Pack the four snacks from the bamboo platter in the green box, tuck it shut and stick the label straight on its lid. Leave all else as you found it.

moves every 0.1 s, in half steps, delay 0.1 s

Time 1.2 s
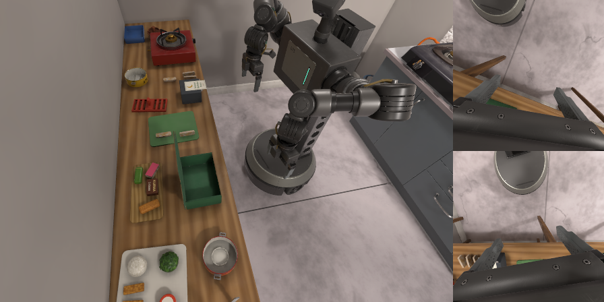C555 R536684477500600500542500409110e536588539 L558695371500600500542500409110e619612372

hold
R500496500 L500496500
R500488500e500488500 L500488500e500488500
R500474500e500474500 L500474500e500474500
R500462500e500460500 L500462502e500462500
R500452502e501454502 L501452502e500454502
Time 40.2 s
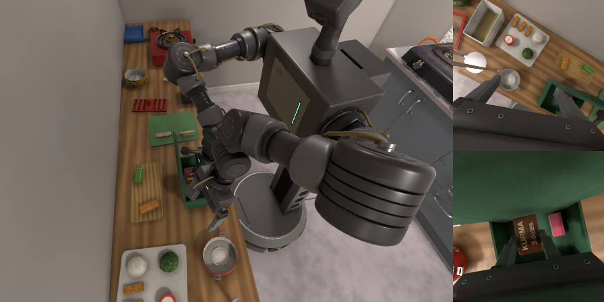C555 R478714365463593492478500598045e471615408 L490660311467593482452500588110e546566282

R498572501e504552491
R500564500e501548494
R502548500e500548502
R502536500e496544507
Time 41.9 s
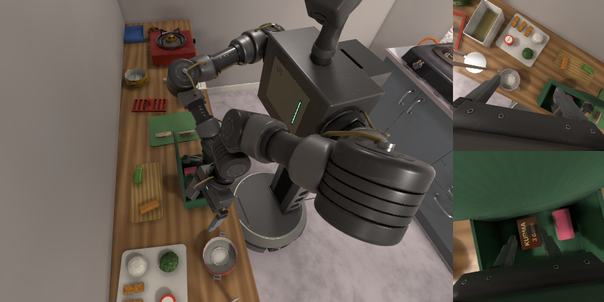C555 R478724366464593492478500598049e470627408 L490660311467593482452500588110e545565282

R505396528497474495500e483386545
R505402547496462493500e465402584
R503408561494458490500e455420614
R496414573494456490500
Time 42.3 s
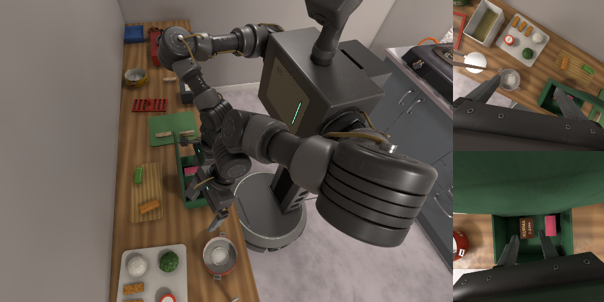C555 R479701373470594481457504590041e464603423 L490660311467593482452500588110e546566282

R489418578496458491500
R476424579498462491500e463468666
R464430580498466491500e475480673
R445442579498470493500
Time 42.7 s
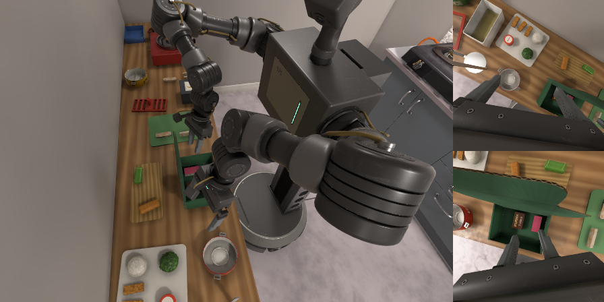C555 R474686389482594473435509576041e457595454 L490660311467593482452500588110e546566282

R430456573500472494500
R411474558501474494500
R401492543503476497500
R395514523504476499500
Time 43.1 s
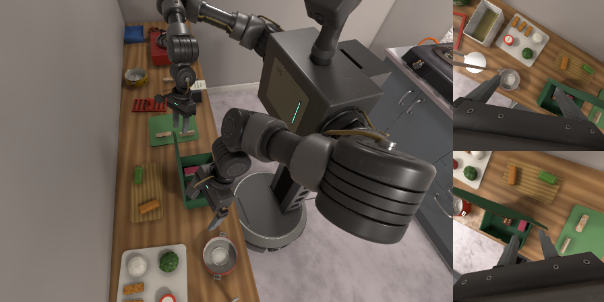C555 R461680400490595470424512564041e457595476 L490659312467593482452500588110e546566282

R391530506504476501500e493528504
R396546488504476501500e488528474
R403556478505474503500
R412564466505470505500
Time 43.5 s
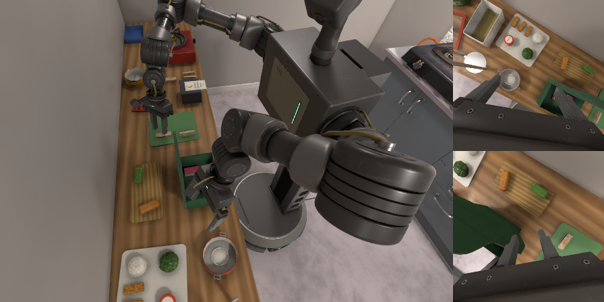C555 R440686401495596471415511551041e456601479 L490660311467593482452500588110e546566282

R420568457504468507500
R428574449504466507500
R436580443504462507500
R444584436502456507500
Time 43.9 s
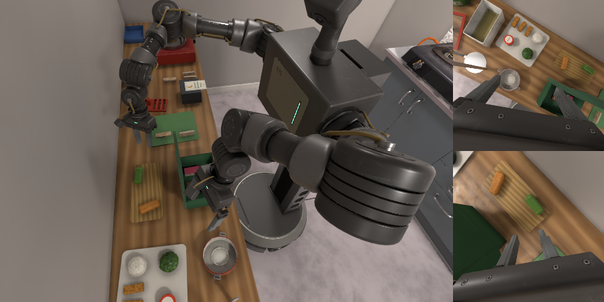C555 R423702391499596474404506528041e453612460 L490660311467593482452500588110e546566282

R453584433502450509500
R465580435502448509500
R477568443504450509500
R489540462502466507500
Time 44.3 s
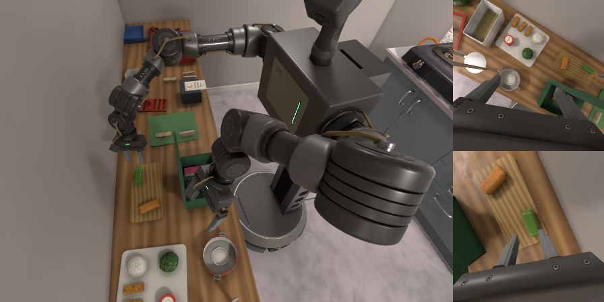C555 R415716381503597475400502498041e455621442 L490660311467593482452500588110e546566282

R499516481
hold
hold
R500500500
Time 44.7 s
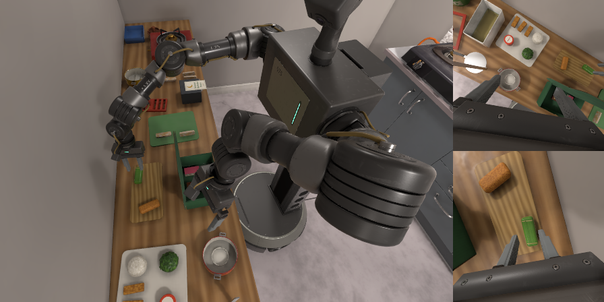C555 R414719377503597476401500488041e457626433 L490660311467593482452500588110e546566282

R500514498
R501536496500498500500
R501552496
R500554500e511552482
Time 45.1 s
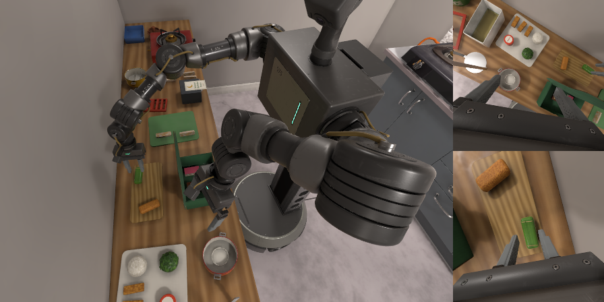C555 R414725377503597476401500487041e458631431 L490660311467593482452500588110e546566282

R500546500e512546486
R500536500e511536488
R500524498e507522489
Re503512495
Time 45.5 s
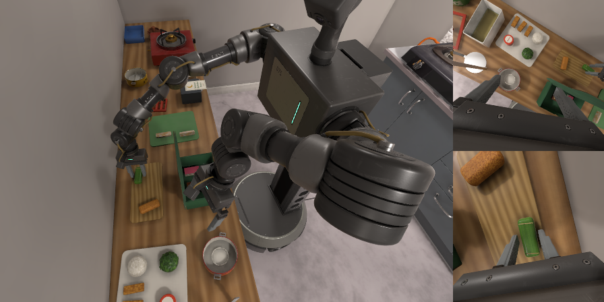C555 R414733377503597476401500487041e460638428 L490660311467593482452500588110e546566282

hold
hold
hold
R500500500500500500497
hold
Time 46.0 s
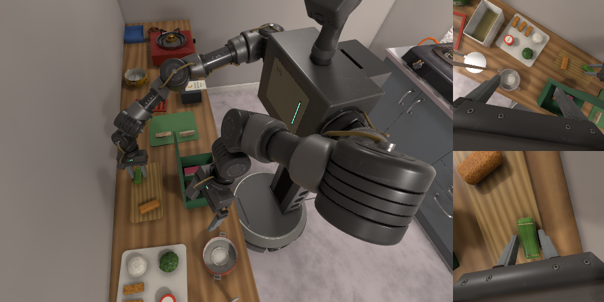C555 R414733377503597476401500487041e460639428 L490660311467593482452500588110e546566282

hold
R500498500500500500497
hold
R500498500500500500497
